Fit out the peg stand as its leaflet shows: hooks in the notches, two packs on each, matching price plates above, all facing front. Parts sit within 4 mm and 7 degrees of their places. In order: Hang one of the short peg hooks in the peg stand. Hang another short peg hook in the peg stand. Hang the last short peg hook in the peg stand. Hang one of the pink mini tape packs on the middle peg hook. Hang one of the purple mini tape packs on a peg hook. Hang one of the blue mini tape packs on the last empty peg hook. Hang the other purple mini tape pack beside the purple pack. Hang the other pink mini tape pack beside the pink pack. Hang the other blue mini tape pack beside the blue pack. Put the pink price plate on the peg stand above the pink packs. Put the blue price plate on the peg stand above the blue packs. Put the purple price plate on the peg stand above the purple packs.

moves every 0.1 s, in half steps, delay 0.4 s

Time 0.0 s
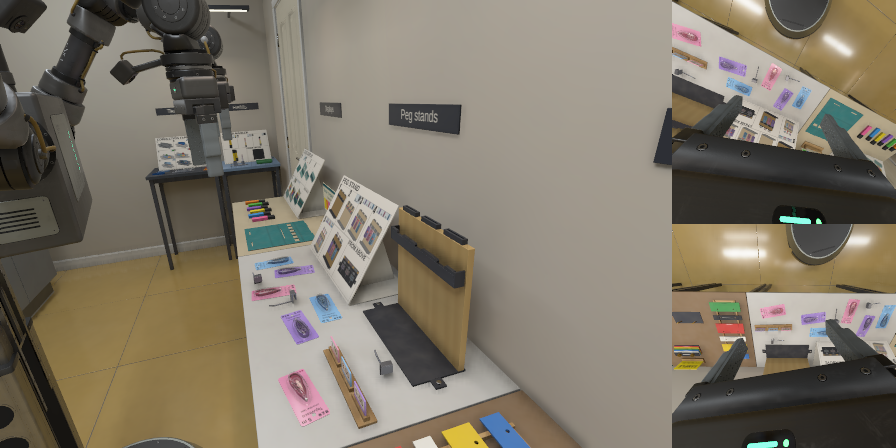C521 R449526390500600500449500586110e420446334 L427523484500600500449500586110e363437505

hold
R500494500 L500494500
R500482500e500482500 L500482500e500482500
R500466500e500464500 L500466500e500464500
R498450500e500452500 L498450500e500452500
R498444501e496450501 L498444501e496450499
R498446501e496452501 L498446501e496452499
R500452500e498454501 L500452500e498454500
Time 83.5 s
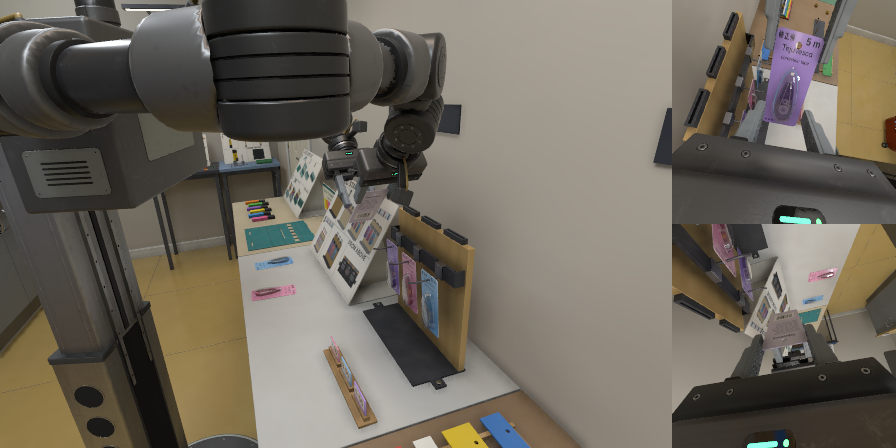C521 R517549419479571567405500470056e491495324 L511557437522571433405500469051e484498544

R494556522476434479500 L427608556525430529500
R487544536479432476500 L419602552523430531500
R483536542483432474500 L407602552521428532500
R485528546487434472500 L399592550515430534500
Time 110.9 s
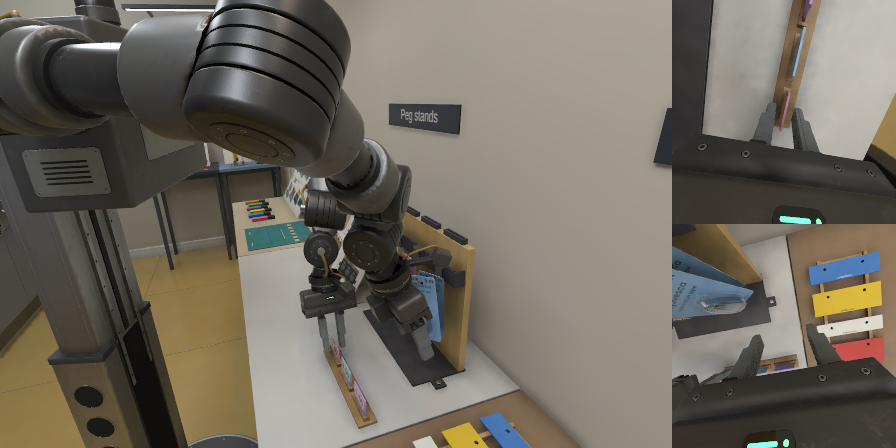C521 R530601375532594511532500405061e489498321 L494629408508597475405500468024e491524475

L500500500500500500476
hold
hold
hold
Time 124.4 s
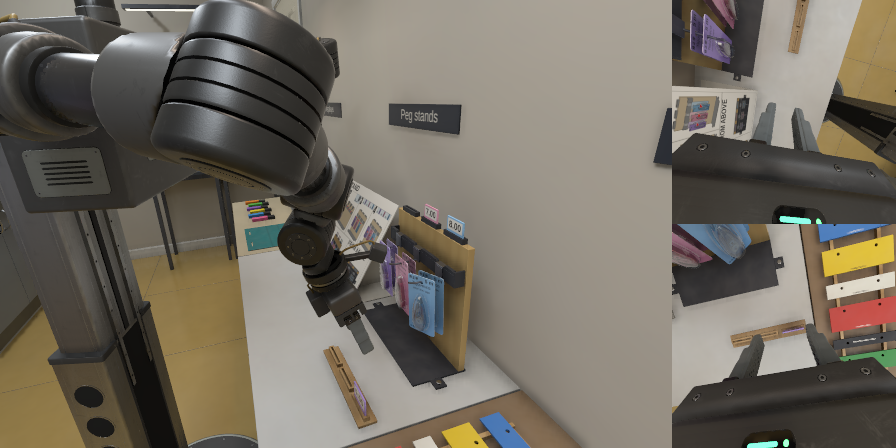C521 R504602376532594511531500405059e484505315 L485569451507597475404499471024e492478523

hold
hold
hold
R508522504e506508510
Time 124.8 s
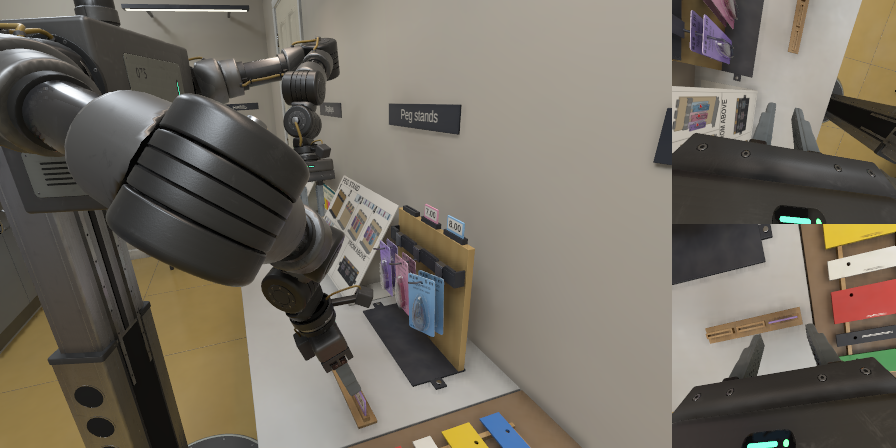C521 R500615372532594511532500405059e479516311 L485569451507597475404499471024e492478523

R516544508
R518552510
R516544508
R514540506
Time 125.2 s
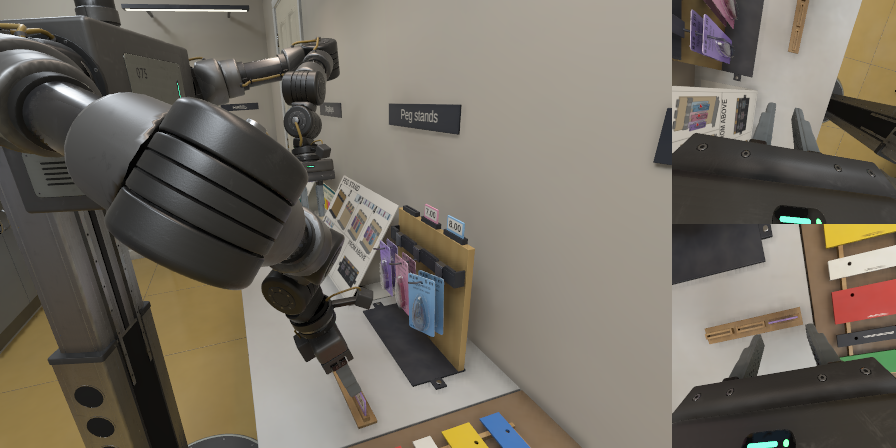C521 R500616373533594511532500405059e479516310 L485569451507597475404499471024e492478523

R512534502
R506520502
R502508502
hold
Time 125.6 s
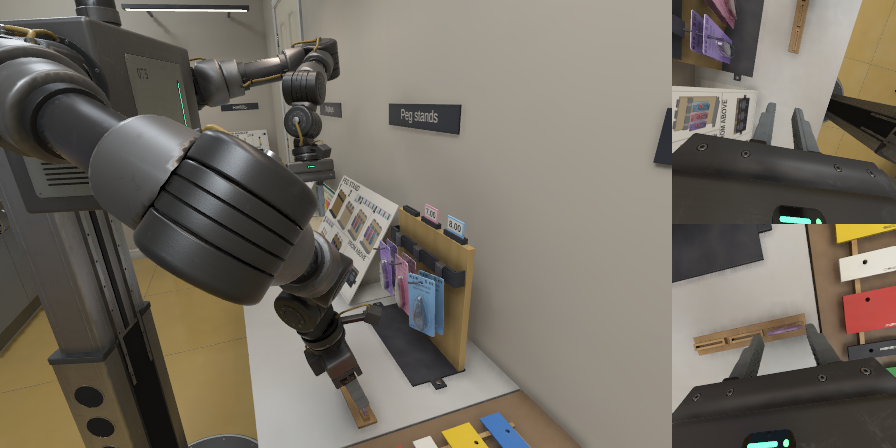C521 R504626374532594511532500405059e480521314 L485569451506597475404499471024e492478523

hold
R500498498500500500485
hold
R500500500
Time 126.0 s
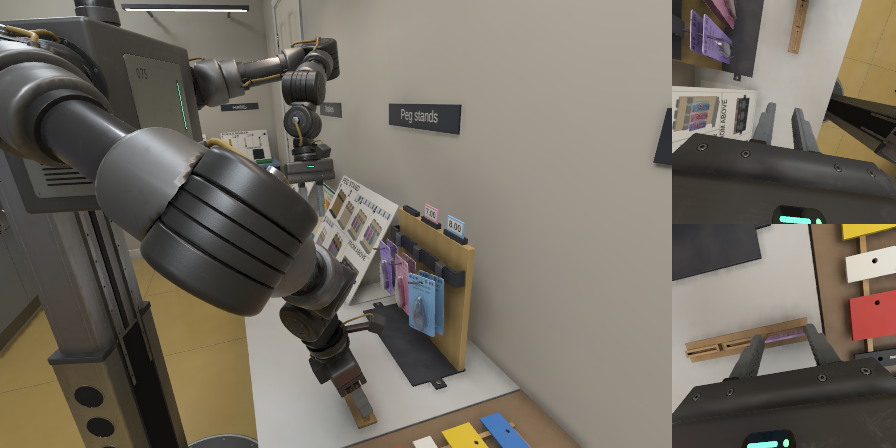C521 R505629375533594511532500405059e480524316 L485569451507597475404499471024e492478523

hold
hold
hold
R500500500500500500494
hold
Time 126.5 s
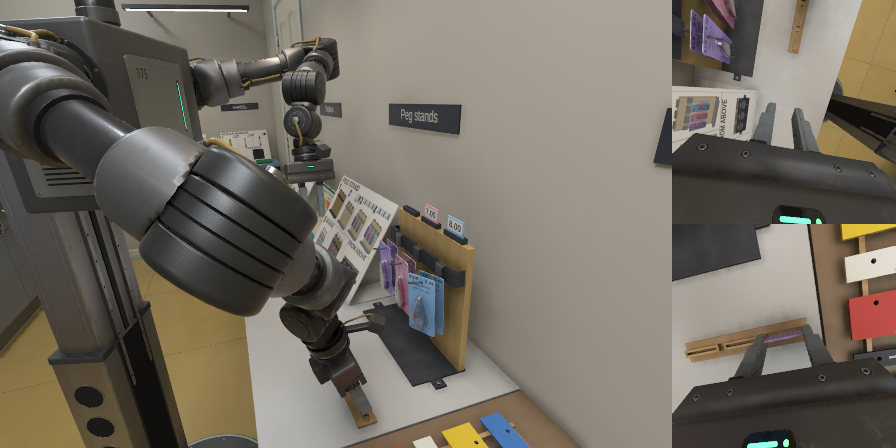C521 R505629375533594511532500405050e480524316 L485569451507597475404499471024e492478523

hold
R500484502
R500464504
R506436512
R512414522
R521396538500502502500e539426529
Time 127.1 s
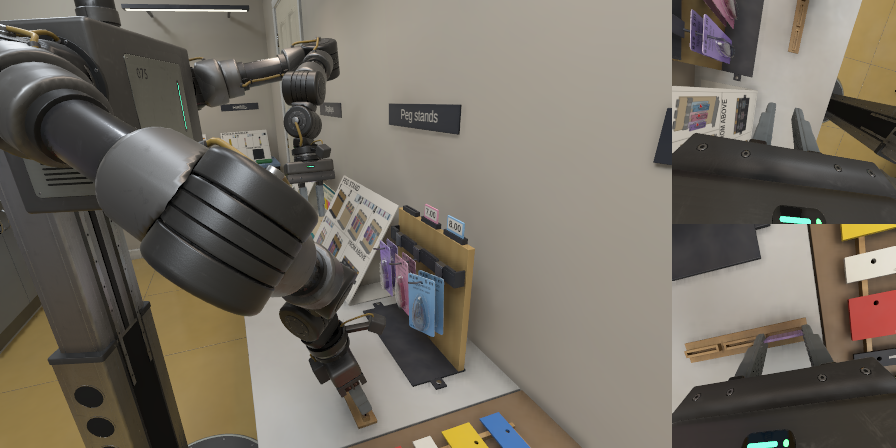C521 R505629375533594511532500405049e480524316 L485569451506597475404499471024e492478523

R531386553e547416549
R537386565e549414563
R540386571e545414567
R540390573e538416571
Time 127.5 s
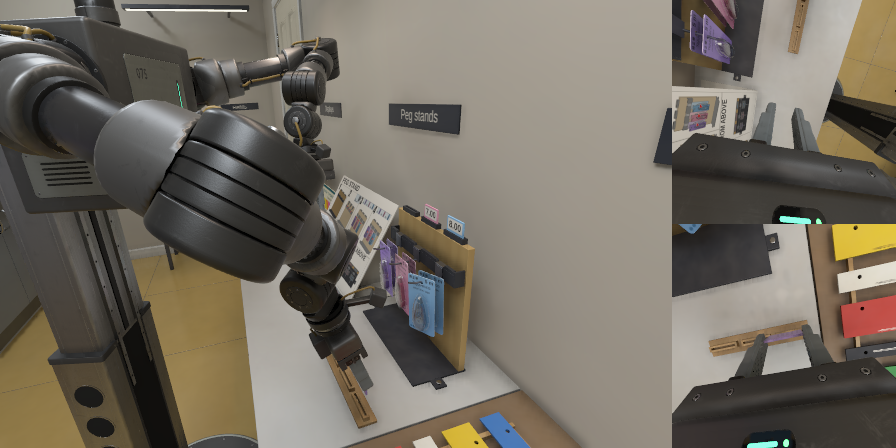C521 R506615377533594511532500405049e482518315 L485569451507597475404499471024e492478523

R542390577500502500500e532416577
R538398583e526424583
R536402591e520428586
R534410599e516438596
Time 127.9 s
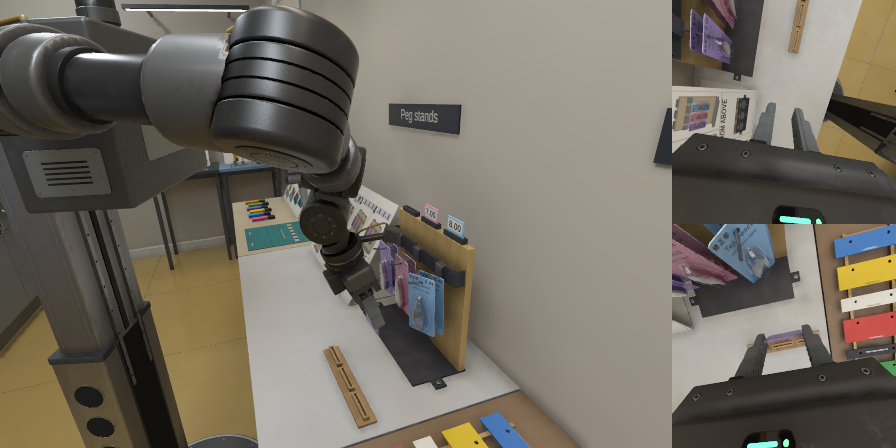C521 R514593390532594511531500405049e491501326 L485569451506597475404499471024e492478523

R532422605e510444600
R534434613500502500500
R539440619
R548444615
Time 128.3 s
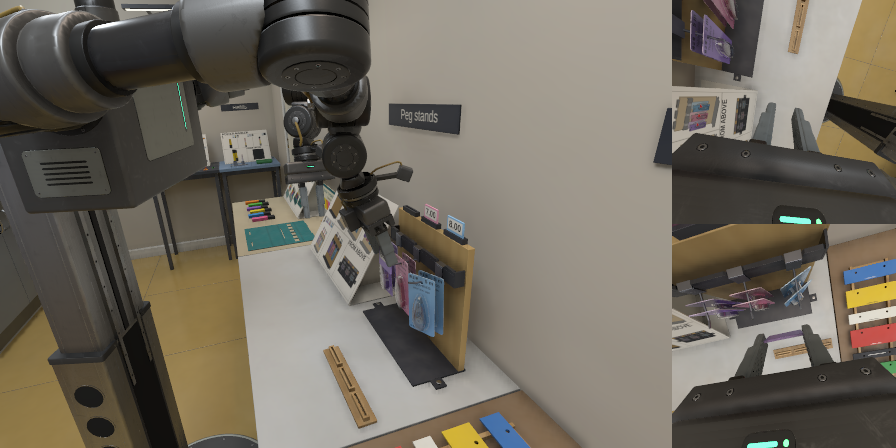C521 R522572407532594511530500405049e496485341 L485569451507597475404499471024e492478523

R558446605500500498500
R560458587
R553474569
R535498539
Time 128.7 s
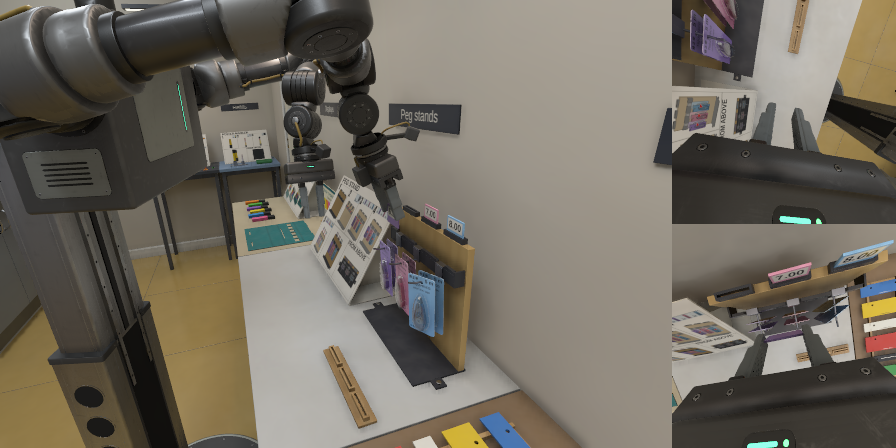C521 R529559429532594510529500404049e498476363 L485569451507597475404499471024e492478523

R518514516
R506524500
R500524498
R500516498
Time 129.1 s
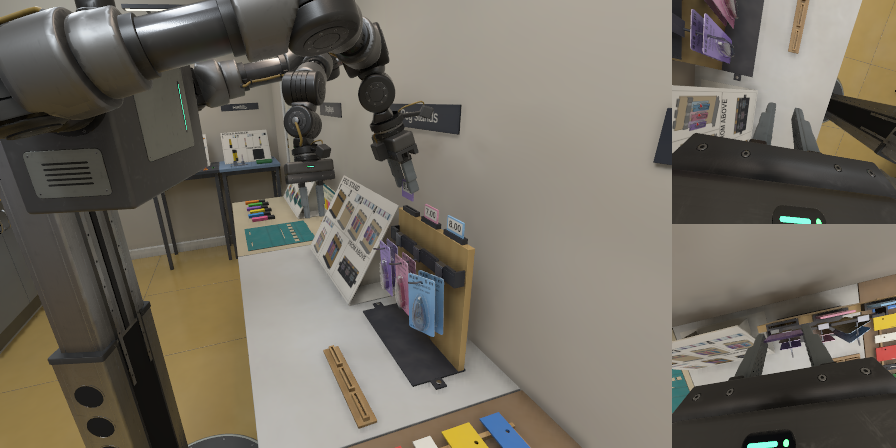C521 R540552446532594510529500404049e495473383 L485569451507597475404499471024e492478523

R500508500
R500500500
hold
hold
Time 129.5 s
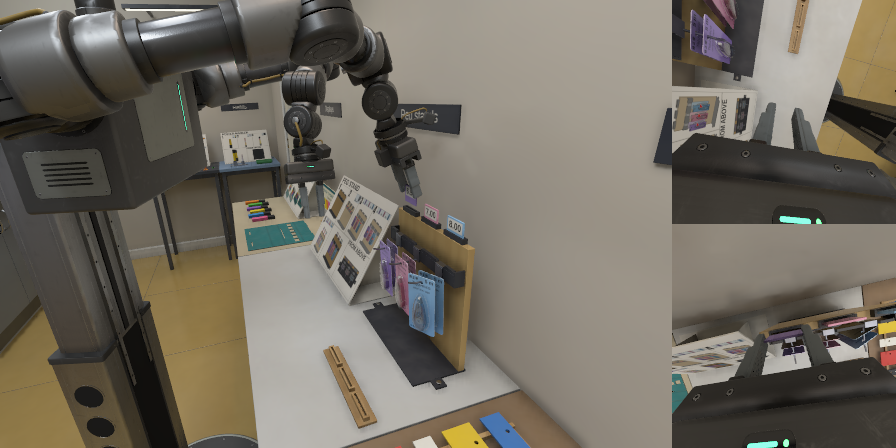C521 R541556447533594510529500404049e495476386 L485569451507597475404499471024e492478523

hold
R500504498
R500508498500502500500
R500512500
